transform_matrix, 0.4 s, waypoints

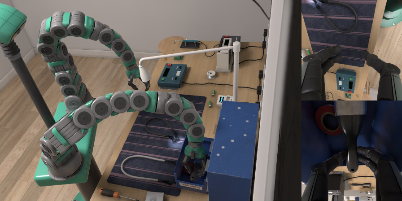R 677 -305 81, -10 -30 -95, 95 -31 -1, 20, tips 0 -18 146, 12 19 146, -12 21 146. L 439 185 210, 16 -5 -99, -94 30 -17, 45, tips 0 32 145, 12 -31 146, -12 -30 146. Camera 677 -1162 1304, -11 75 -66, 99 0 -16
right matrix: 0.296 0.950 -0.105 0.677 0.902 -0.314 -0.298 -0.305 -0.316 -0.006 -0.949 0.081; gripper: 0.020; thumb: 0.000 -0.018 0.146; index: 0.012 0.019 0.146; middle: -0.012 0.021 0.146
left matrix: -0.301 -0.939 0.164 0.439 -0.954 0.297 -0.050 0.185 -0.002 -0.172 -0.985 0.210; gripper: 0.045; thumb: 0.000 0.032 0.145; index: 0.012 -0.031 0.146; middle: -0.012 -0.030 0.146

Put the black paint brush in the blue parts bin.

right matrix: 0.297 0.952 -0.076 0.676 0.921 -0.307 -0.242 -0.306 -0.253 0.002 -0.967 0.067; gripper: 0.005; thumb: 0.000 0.014 0.129; index: 0.012 -0.006 0.134; middle: -0.012 -0.006 0.134
left matrix: -0.301 -0.939 0.164 0.439 -0.954 0.297 -0.049 0.185 -0.002 -0.171 -0.985 0.210; gripper: 0.046; thumb: 0.000 0.033 0.144
